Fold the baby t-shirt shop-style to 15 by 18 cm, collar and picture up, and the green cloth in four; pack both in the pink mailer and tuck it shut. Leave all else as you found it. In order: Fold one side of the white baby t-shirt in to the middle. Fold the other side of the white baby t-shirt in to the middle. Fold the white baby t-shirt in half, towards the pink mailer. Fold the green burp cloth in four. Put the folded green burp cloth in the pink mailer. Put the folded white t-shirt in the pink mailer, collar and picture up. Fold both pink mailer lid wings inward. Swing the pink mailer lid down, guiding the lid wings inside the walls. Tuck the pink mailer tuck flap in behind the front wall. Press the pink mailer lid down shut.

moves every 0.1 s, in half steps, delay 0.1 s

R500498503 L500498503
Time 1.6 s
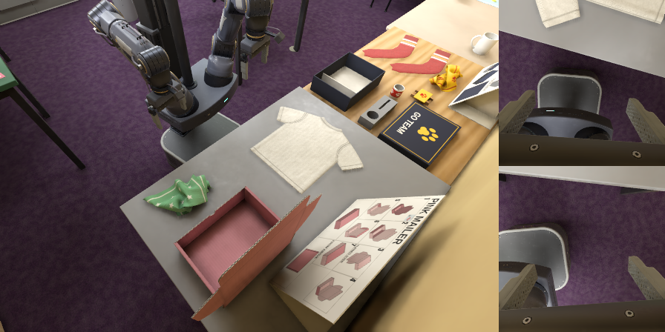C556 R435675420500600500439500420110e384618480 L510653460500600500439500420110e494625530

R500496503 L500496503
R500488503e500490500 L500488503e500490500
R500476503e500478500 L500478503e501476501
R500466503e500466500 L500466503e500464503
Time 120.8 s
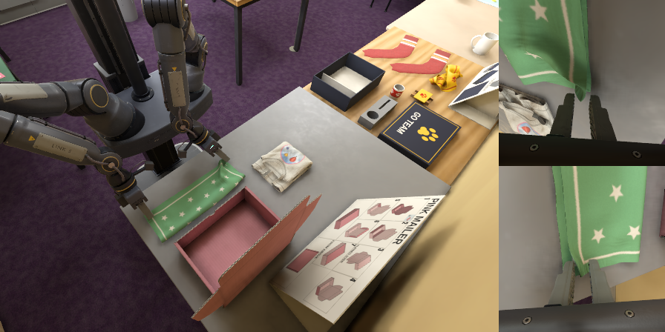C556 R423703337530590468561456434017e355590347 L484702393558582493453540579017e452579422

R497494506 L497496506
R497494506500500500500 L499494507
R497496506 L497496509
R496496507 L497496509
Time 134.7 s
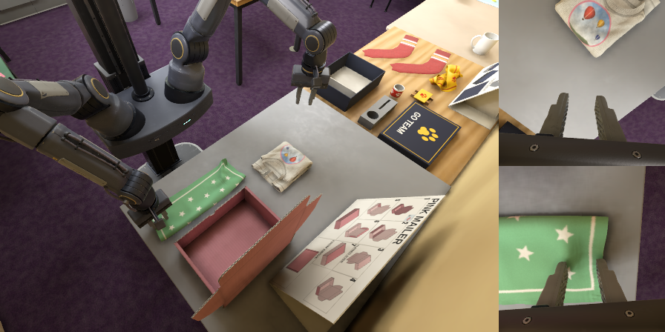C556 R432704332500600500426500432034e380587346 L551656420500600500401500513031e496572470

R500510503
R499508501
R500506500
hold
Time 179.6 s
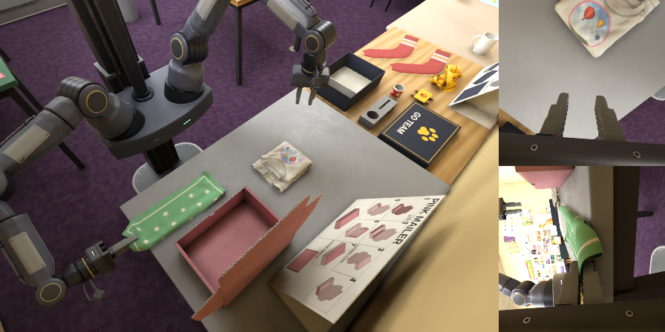C556 R417701318572524565483597484003e337648335 L551656420500600501401500513031e496572470

R503466506482500519500e496428504
R504468507482500521500e494432509
R507464507482500521500e499428510
R509466511480500520500
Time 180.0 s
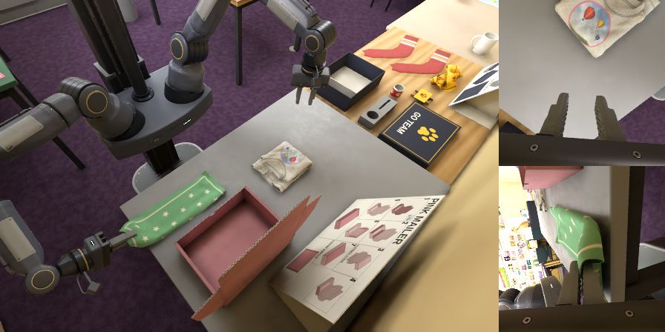C556 R418695319568539562471592473003e336633336 L551656420500600501401500513031e496572470

R510466513482500519500
R512468514482500519500
R513470513483500520500
R510476510482500521500
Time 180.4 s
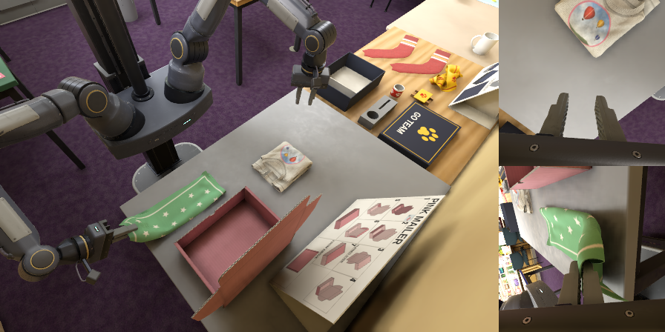C556 R420688321560558555458581460003e337619339 L551656420500600501401500513031e497572470

R504484507482500519500
R501490504489500511500
R500496503496500504500
hold
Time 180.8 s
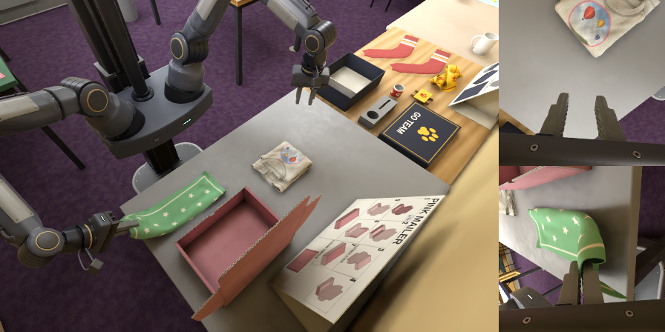C556 R421685322553569549449572453003e340608342 L551656420500600501401500513031e497572470

hold
hold
hold
hold
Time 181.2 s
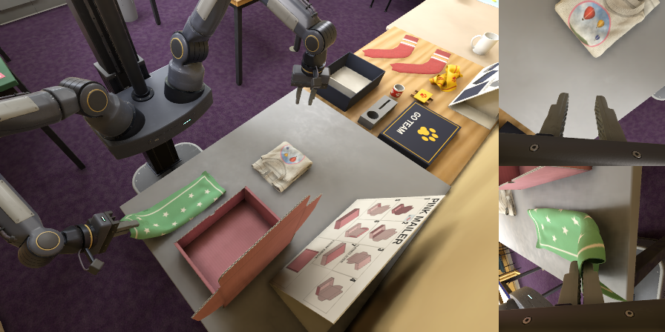C556 R421685322553569549449572453003e340608342 L551656420500600501401500513031e497572470

hold
R503492506492500509500
R509486508483500517500
R514476514479500522500
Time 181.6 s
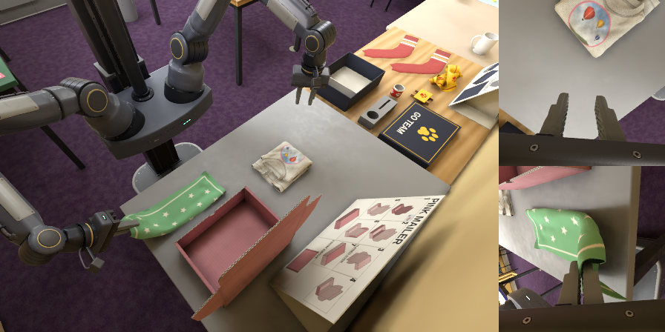C556 R422685323551573546447569451003e340606342 L551656419500600501401500513031e497572470

R519472518481500523500
R523468522481500523500
R527466524479500522500
R529468525479500522500
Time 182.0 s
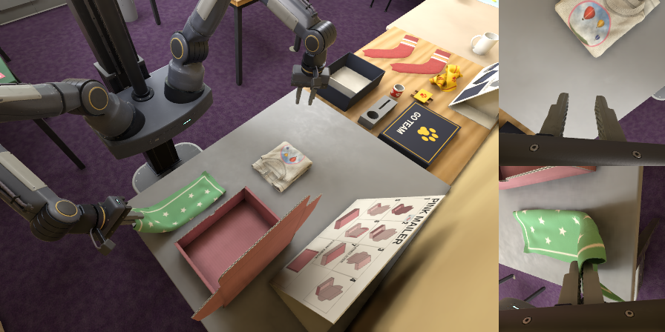C556 R426679326538586535437552442003e347593347 L551656420500600501401500513031e496572470

R529472525479500522500
R529478525482500521500
R530480526482502521500
R529484525482502519500
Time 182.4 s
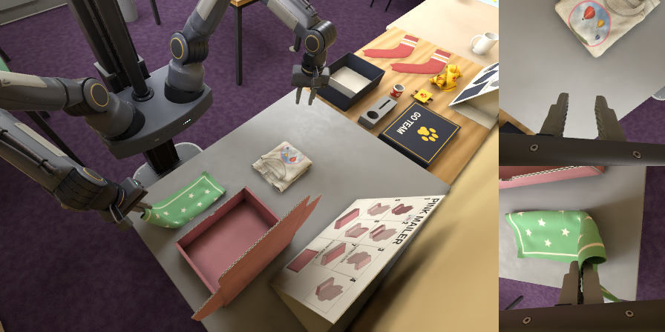C556 R432674331525594522431533436003e356583353 L551656420500600501401500513031e496572470

R531484528480500520500
R533488529480500520500e544488504
R534490531482502521500
R533492529483502520500
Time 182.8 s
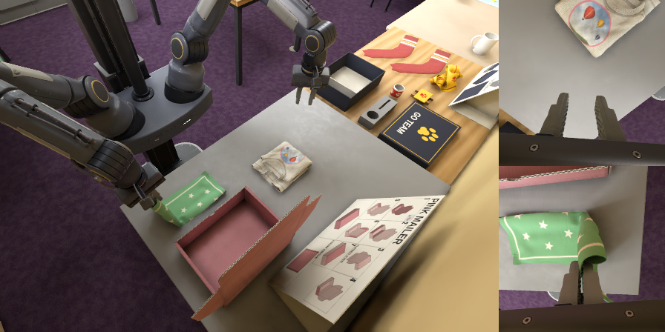C556 R438672336513599510427516434003e365579355 L551656420500600501401500513031e496572470

R533492529482502519500
R533498529483502517500
R534502531485502519500
R534508531486500517500
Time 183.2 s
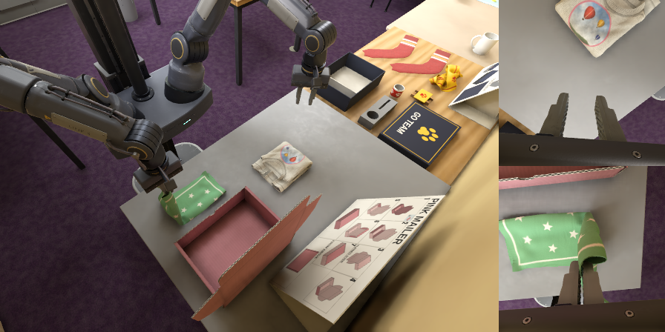C556 R446671343498600497425496434003e376578355 L551656420500600500401500513031e496572470

R536510532486500517500
R534512531485502516500
R536514532485502516500
R533516529485500516500
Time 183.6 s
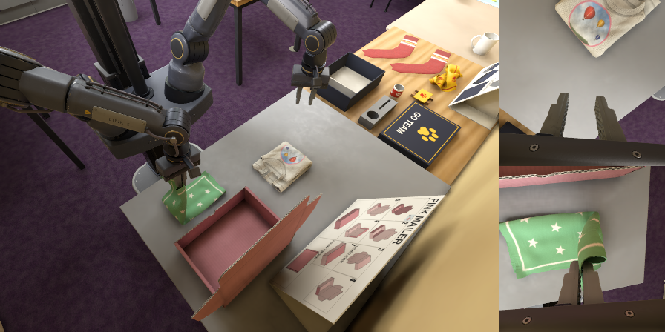C556 R454673349486598487426480436003e390580355 L552656420500600500401500513031e496572470

R531518528486500517500
R530520526487502516500
R527524527489502514500e569530506
R526528525489502511500
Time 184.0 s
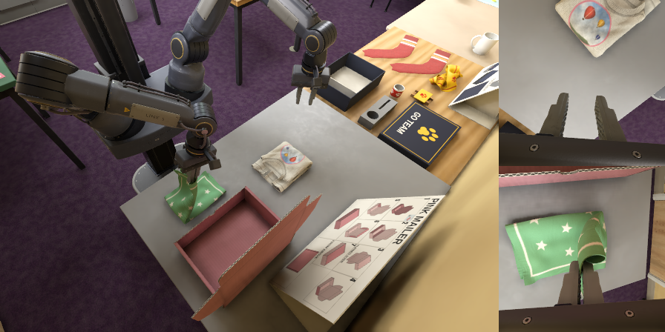C556 R460677355474594478428466439003e406584357 L552656420500600500401500513031e496572470

R527532524489502511500
R526536522487502513500
R526536522489502514500
R520536520490504513500
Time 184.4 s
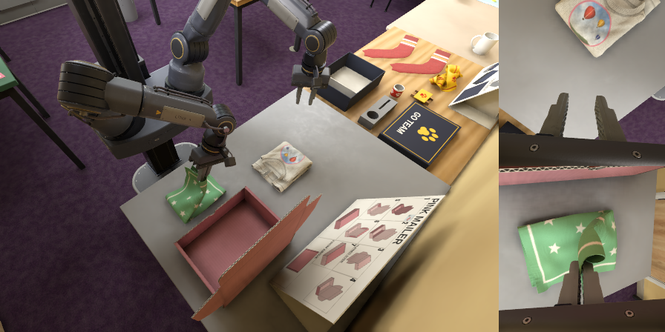C556 R466684359465589471431455443003e419590360 L552656420500600500401500513031e496572470

R517534517489502511500
R513532513490502510500
R513530513492500509500
R510532510494500509500
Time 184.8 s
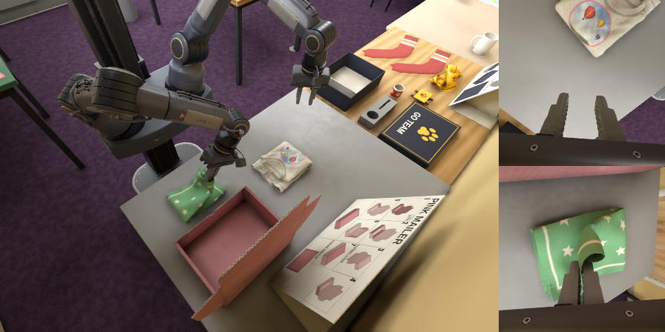C556 R470691362458584466434445448003e431598365 L552656420500600500401500513031e496572470

R510532510496500507500
R509530508494500506500
R506526508493500507500e528536511
R504520507493500507500
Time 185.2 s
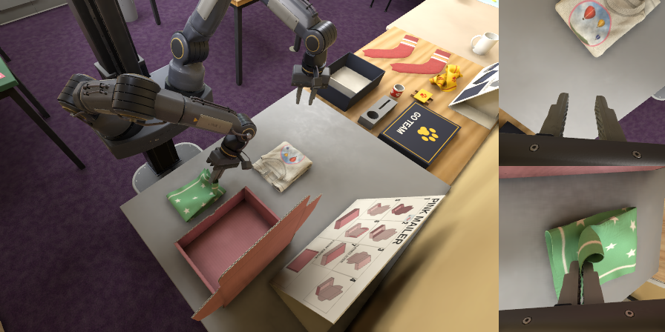C556 R473698364454580462437440450003e438604368 L552656420500600500401500513031e496572470

R501514504493500507500
R500504500496500504500
R499500501
hold
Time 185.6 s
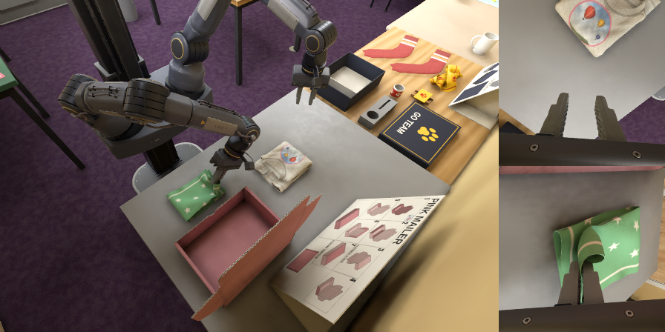C556 R473700365450577459440436453003e442609370 L552656420500600500401500513031e496572470

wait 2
R499500501499500501500
R500502503496500504500
R503504503496500507500
R504506504497500506500
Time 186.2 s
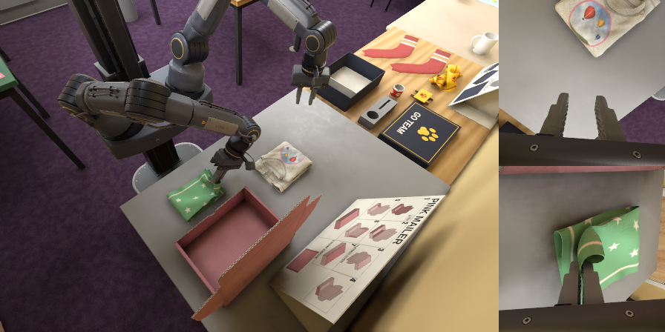C556 R474701365449576459441435453003e443610371 L552656420500600500401500513031e496572470

R503504503496500504500
R500502503496500504500
hold
R499500501499500501500
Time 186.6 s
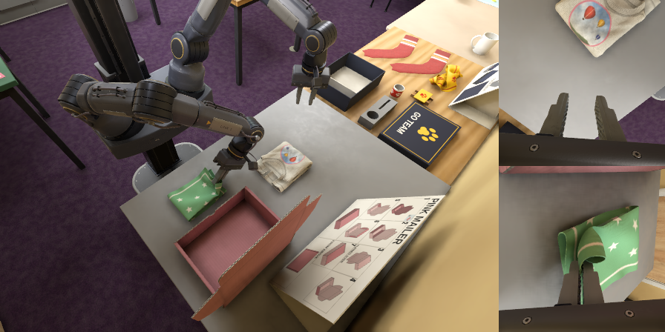C556 R475702366446573457443431455003e446612374 L552656420500600500401500513031e496572470

hold
hold
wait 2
R496500499
hold
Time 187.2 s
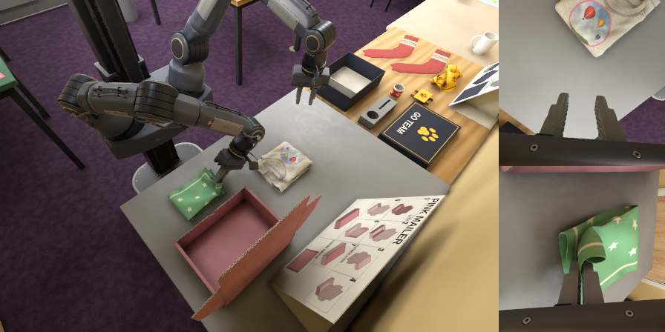C556 R475702366446572456444431455003e446613374 L552656420500600500401500513031e496572470

hold
hold
R497498500500500500510
R497498500500500500509
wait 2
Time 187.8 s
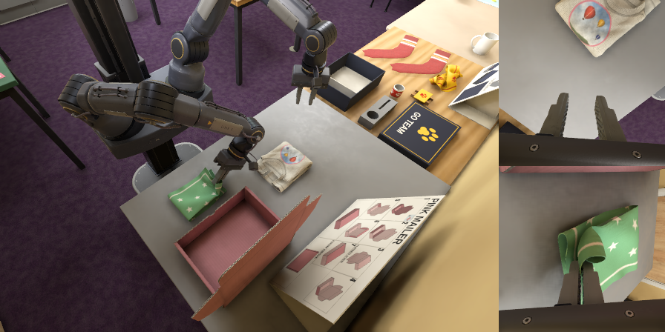C556 R475702366446572457444431455003e446613374 L552656420500600500401500513031e496572470

hold
hold
R497498500500500500505
R499496501
R500496503500500500510
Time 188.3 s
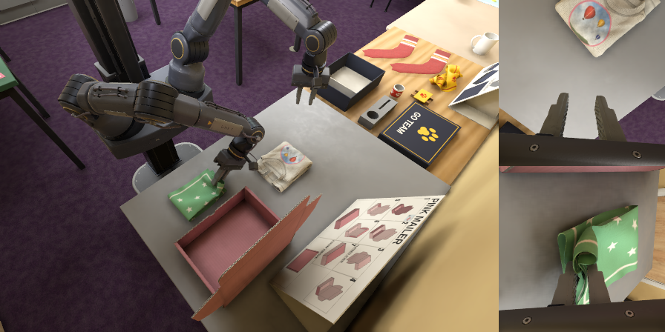C556 R475702366446572457444430455012e446613374 L552656420500600500401500513031e496572470

R501494504
R503494506500500500512
R504494504
R503496503
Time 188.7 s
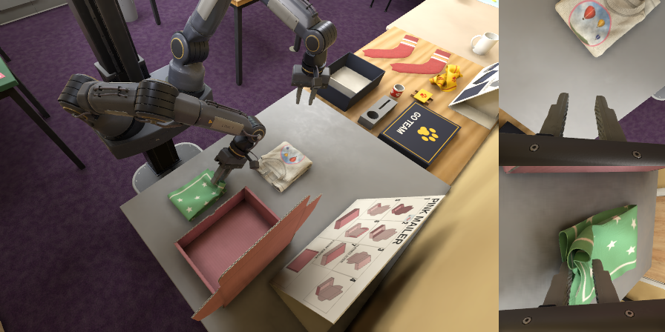C556 R475701367446572457444430455024e446613374 L552656420500600500401500513031e496572470

R500496503
R501496504
R506494508
R510492513
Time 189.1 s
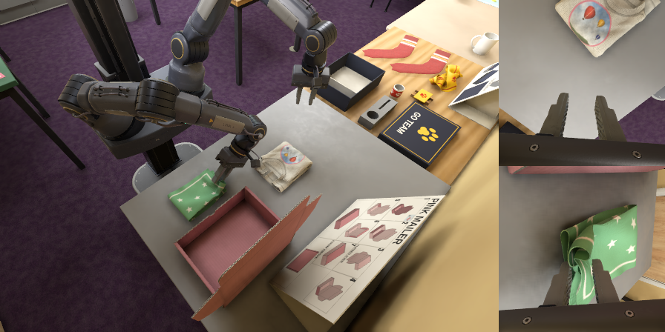C556 R476700367446572457444430455024e447613375 L552656420500600500401500513031e496572470

R516486518
R520482520500500500503
R519480518
R512478514500500497500
